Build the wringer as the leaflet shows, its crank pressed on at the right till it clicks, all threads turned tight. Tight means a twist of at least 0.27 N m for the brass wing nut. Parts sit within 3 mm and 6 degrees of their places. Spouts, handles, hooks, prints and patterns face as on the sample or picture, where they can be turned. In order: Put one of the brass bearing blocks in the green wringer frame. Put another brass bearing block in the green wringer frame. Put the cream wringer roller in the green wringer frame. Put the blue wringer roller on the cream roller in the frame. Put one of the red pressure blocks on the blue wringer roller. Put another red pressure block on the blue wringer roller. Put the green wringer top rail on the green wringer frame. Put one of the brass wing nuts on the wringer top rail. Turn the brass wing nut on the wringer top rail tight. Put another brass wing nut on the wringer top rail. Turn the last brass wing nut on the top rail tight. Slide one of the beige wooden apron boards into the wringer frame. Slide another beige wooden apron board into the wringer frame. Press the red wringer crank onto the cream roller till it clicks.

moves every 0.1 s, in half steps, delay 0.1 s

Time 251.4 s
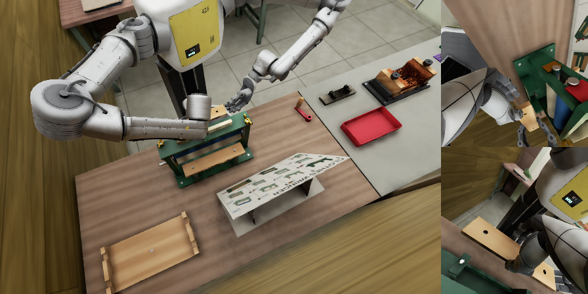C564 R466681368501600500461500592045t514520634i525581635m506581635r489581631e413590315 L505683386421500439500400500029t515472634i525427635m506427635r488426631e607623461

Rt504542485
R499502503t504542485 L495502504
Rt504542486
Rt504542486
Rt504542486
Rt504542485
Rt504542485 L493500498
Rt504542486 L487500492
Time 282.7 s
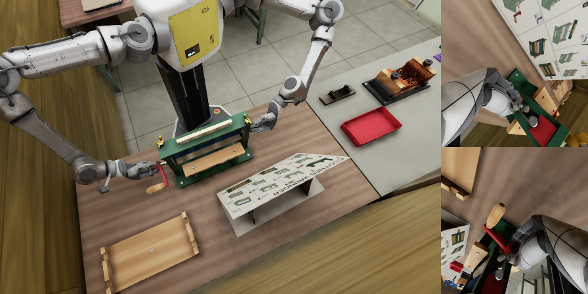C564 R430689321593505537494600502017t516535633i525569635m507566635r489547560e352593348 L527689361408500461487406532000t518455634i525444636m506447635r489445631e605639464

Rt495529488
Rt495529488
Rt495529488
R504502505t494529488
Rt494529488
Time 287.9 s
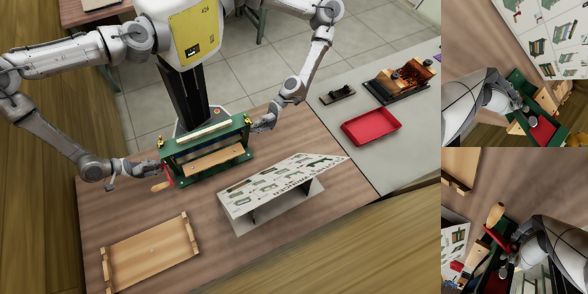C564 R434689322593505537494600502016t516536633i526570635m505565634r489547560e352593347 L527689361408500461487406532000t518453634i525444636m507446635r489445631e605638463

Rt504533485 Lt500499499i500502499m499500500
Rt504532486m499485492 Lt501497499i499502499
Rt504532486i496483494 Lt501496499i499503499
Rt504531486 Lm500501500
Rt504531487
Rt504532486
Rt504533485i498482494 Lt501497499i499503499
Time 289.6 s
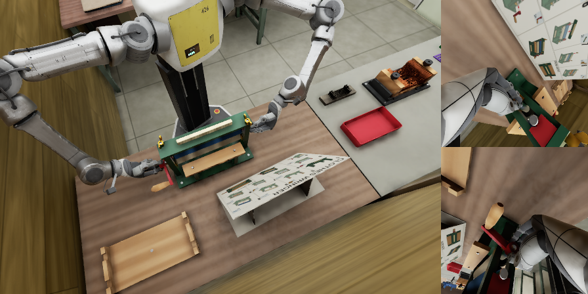C564 R434689322592505538489599512016t516535633i526570635m507566634r489547560e353594346 L526689361408500461487406532000t518454634i525444636m506446635r489445631e605638463

R501502502530500513500t504533486
R503502501530500513500t505533486i497484495
R503502501530500513500t505533485m500485492
R503502501529500511500t505532486i498484495
R503502501529500511500t504532486m500486492
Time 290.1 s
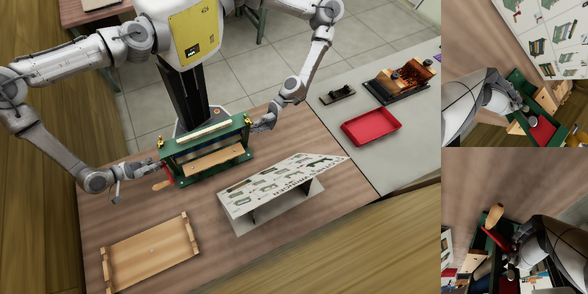C564 R434689322592506538479590537016t516535633i526569635m506565634r489547560e356597341 L526689361408500461487406532000t518454634i525444636m506446635r489445631e605638463

R503502501529498511500t504531486i498485495 Lt501497499
R503502501530498513500t504530487i497486495 Li500502499
R503502501530500513500t504530488i497487496m498486493
R503502501530500513500t505530488
R503502501529500511500t505530487m499486493 Li499503499
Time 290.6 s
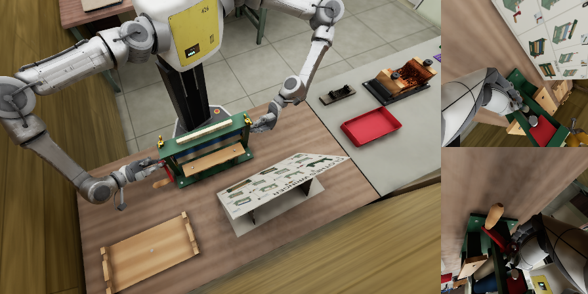C564 R434689322592506540470575559016t516535633i526569635m506565634r489547560e361601336 L526689361408500461487406532000t518454634i526444636m506446635r489445631e605638463

R503502503529500511500t505530487m500487493
R501502504530500513500t505530487
R503504503530498513500t505531487i497485495m500486493
R503504501532498513500t505531486
R503504501532500513500t505531487i497486495
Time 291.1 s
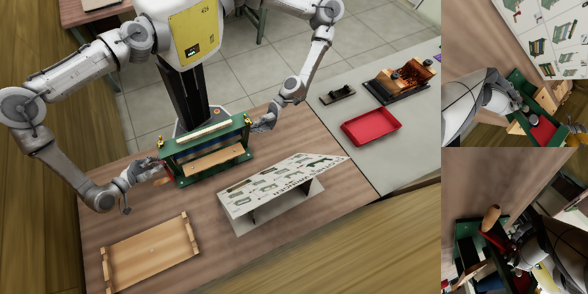C564 R434689322591505542462555575016t516535633i526569635m505566634r489547560e366605331 L526689361408500461487406532000t518454634i526444636m506446635r489445631e605638463

R503504501532500513500t505531487
R503506501532500513500e529522478
R503506501530500513500t505530487m501490495
R503508501527500512500t505529488m501493497
R503506501520500508500
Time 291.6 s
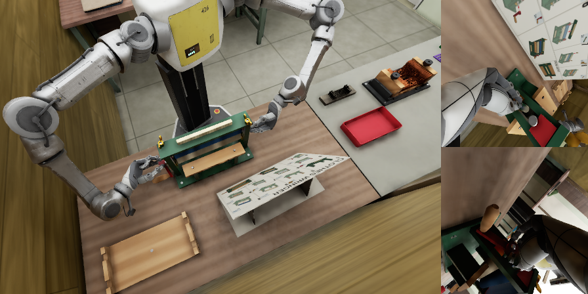C564 R434688322590504543458530586014t516536633i527570635m505562633r489547560e371610326 L527689361408500461487406532000t518454634i526444636m506446635r489445631e605638463

Rt505528488
Rt505527488
Rt505527489
Rt505527489i497486495
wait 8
R501506504508502506500 L496502499
R501508504517500507500 L491502499
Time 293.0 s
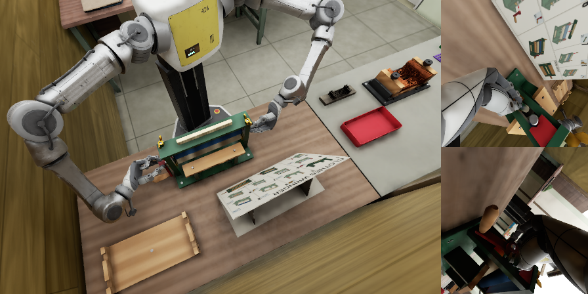C564 R434688321590503543457524587014t516536633i528570635m505563633r489547560e373612325 L526689361408500461487406532000t518454634i526444636m506446635r489445631e605638463

R501508502522500510500e512524492 L491502499
R501508502525500511500m501493497 L494500500t501493498i499505499m500501500r500504500
R501508504525500511500
R501508504522500510500
L501500504t501492498i498505498
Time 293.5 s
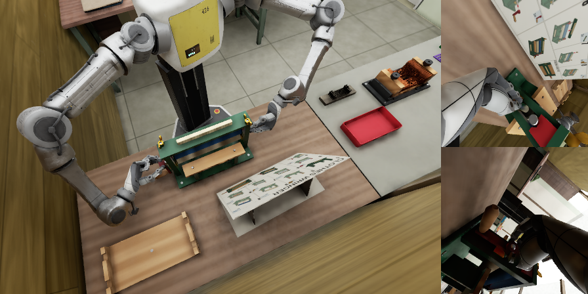C564 R434688321590502544456503590014t516536633i528570635m506563633r489547560e376617323 L526689361408500461487406532000t518454634i526445636m506448635r489448631e605638462

L504502507t501492498
R501508504501502502500 L504502505t500497499i499503499m501499500r500496500
L503502503t500498499i499502499m501499500
Lt500497499i499503499
Ri496485495m500493497 Lt501494498i499504498m500501499
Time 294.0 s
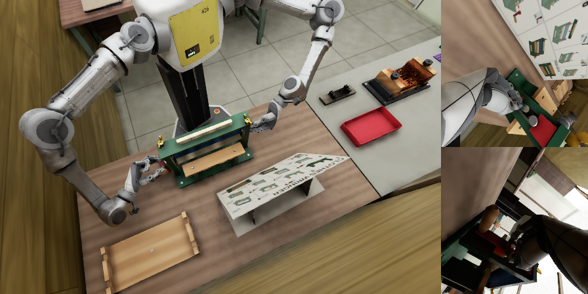C564 R434688321590501543457499590014t516536633i528570635m506563633r489547560e377618322 L526689361408500461487406532000t518454634i525444636m507446635r489445631e605639463

Lt501492498i499505498
Li499506498
Lt501493498i499505498
Lt500499499i499503499m499500500
Lt500500499i499502499
Lt500499499
Rt506527488i496484495 Lt501496499i499503499m500501500
R501506504501500502500t505521492i497488496m501495498
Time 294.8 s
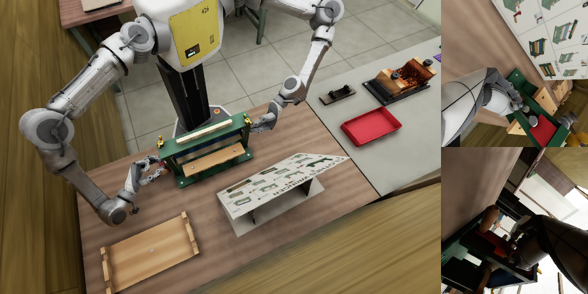C564 R434688321590501543457499590014t516536633i527570635m505563633r489547560e377618322 L527689361408500461487406532000t518454634i525444636m506446635r489445631e605639463

Rt502507498i499496499m500498499 Li499504499
Rt500499500i500501500m500501500 Lt501497499i500503499
hold
Ri500501500m500501500 Lt500498499
Rt500500499i500501500m500501500 Lt501497499
Rt500498500i500503500m500504500 Li499503499
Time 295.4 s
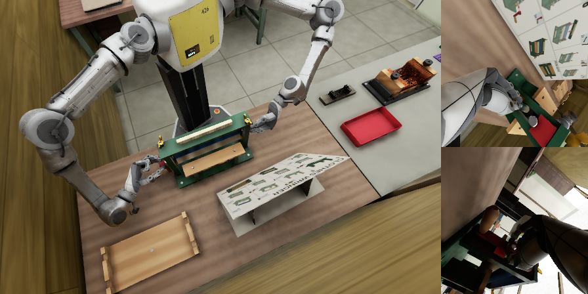C564 R434689321590502544456498590018t516533633i528571635m505564633r489547560e377619322 L527689361408500461487406532000t518454634i526444636m506446635r489445631e605639463

Rt499493500i499506500m501510501r500499503
Rt498488501i499509500m501517502r500499506
R499504504t498491501i499506500m502517502r500499506
Rt499496501i499502500m502507501r500499505
Ri499499500m501499500r500498504
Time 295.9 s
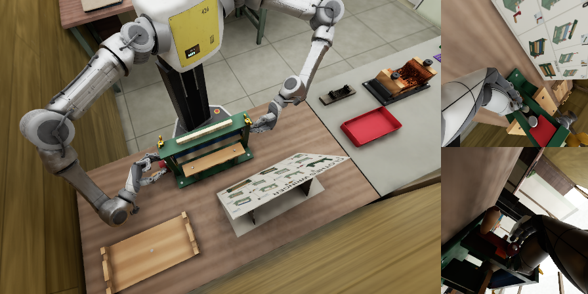C564 R434689321590502544456498590043t514522634i527581635m506582635r489545567e377619322 L527689361408500461487406532000t518454634i526444636m506446635r489445631e605639463

R499500503m500497500r500498504 L501500504
R491500497 L511500507
R479500492 L523500511
R467498490498500501500 L533500517
R462494487497500503500t500498500i500502500m500502500 L538498519i499502499m500500499
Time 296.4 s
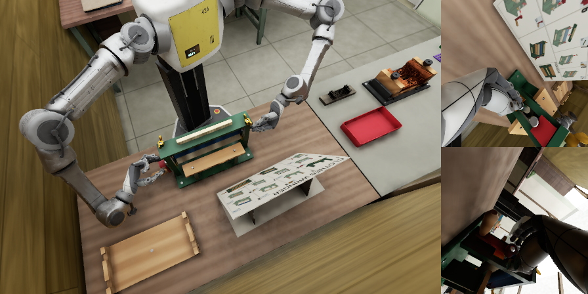C564 R432689320590502543457498590041t514522634i526579635m507580635r489543571e377619323 L530689362408500461487406532000t518454634i526444636m506446635r489445631e606639465

R457482485496500512500t499494499i500505500m500505500 L541486522t499507501i501493501m501490501r500491502
R457468485492500520500t499491499i500509500m500508500 L543474522t496525501i502476502m501476502r500480502
R457460485489500525500t498490500i500510500m500510500 L545466521t494534500i501466500m500467501r500469500
R460460486489500525500t499491500i500509500m500509500 L543466522t495529499i499477499m500477499r500477499
R467466488492500520500 L535470518i498485498m500484499
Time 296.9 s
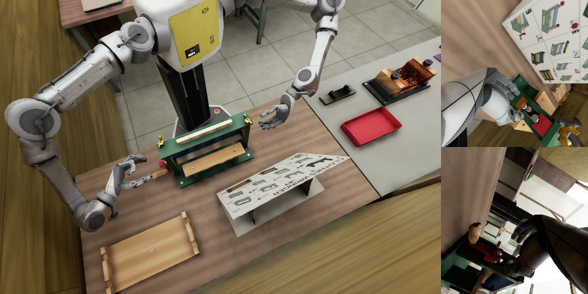C564 R420683315589518543457498590062t512512634i526590635m507590635r489543571e371612326 L540683367408500461487406532049t513482635i527416637m507417637r489418633e607636474

R477476493494500515500 L525478513t499506499m500492499r500491499
R489488497 L515488508
hold
hold
R501502502
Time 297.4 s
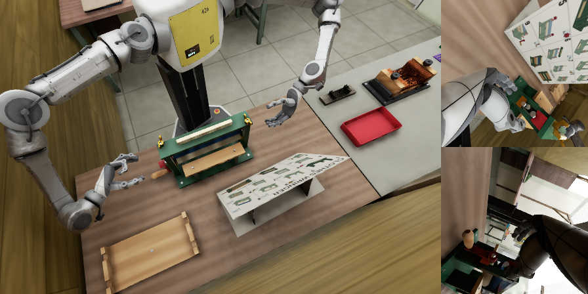C564 R416679314587527542458497591069t512508634i526594635m507594635r489543571e367606330 L545679369408500461487406532069t512492634i525406636m507406635r489406632e608633479

hold
hold
hold
hold
hold
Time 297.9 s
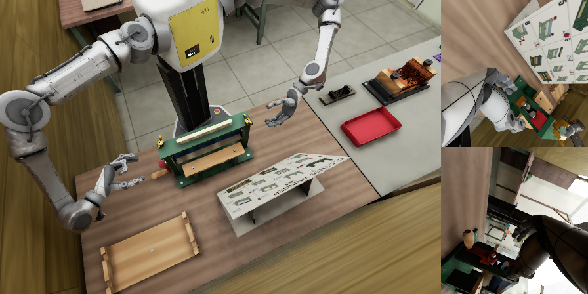C564 R416679314587527542457497590069t512508634i526594635m507594635r489543571e367607329 L545679369408500461487406532069t512492634i525406636m507406635r489406632e608633479

hold
hold
hold
hold
hold
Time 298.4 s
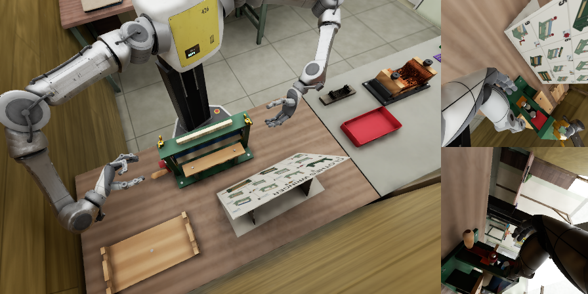C564 R416679314587527542457497590069t512508634i526594635m507594635r489543571e368607329 L545679369408500461487406532069t512492634i525406636m507406635r489406632e608633479

done
